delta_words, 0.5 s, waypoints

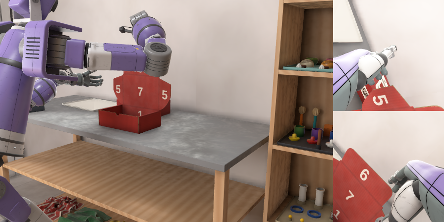R -88 90 1564, 6 95 31, 18 -32 93, 70, tips 15 10 124, 21 102 125, 4 87 126, -12 85 122. L -335 204 1771, 100 -9 5, 2 -32 -95, 0, tips 65 -96 80, 23 -80 105, 5 -84 111, -13 -78 106. Base. Camera 433, 0 21 98, 100 -1 0

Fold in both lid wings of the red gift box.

R left 20 down 4 away 113 tipaway 1 cw 4 close 9t500505500i500502500m500491500r500490500 L right 0 tipaway 0t501501500i500500500m500500500r500500500 B500500500
